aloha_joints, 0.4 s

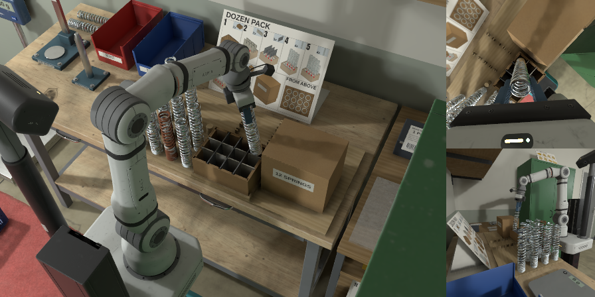R joints 10 -2 111 -6 63 37, 466 -112 277, 10 -10 -99, -71 -71 0, 40. Torso joints 514. Base. Camera -397 -576 1300, 54 34 -77, 49 -87 -5
[0.174, -0.028, 1.942, -0.111, 1.105, 0.653, 0.36, 0.514, 0.000, 0.000, 0.000]

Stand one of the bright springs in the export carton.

[0.225, 0.055, 1.883, -0.053, 1.142, 0.578, 0.29, 0.515, 0.000, 0.000, 0.000]
